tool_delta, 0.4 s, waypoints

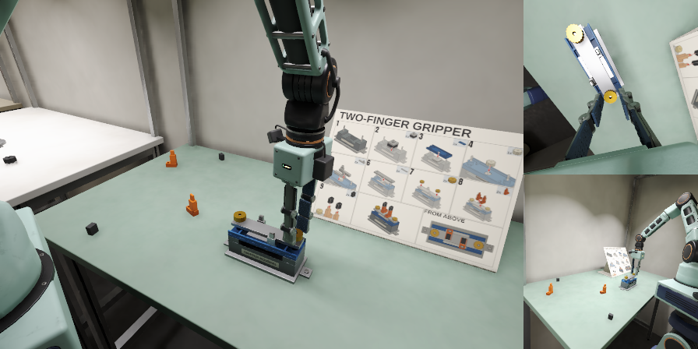R 74 349 434, 0 100 0, 65 0 76, 36. Base. Camera 460, 1 47 88, 100 -1 0

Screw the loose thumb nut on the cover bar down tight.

R500500500500500500480
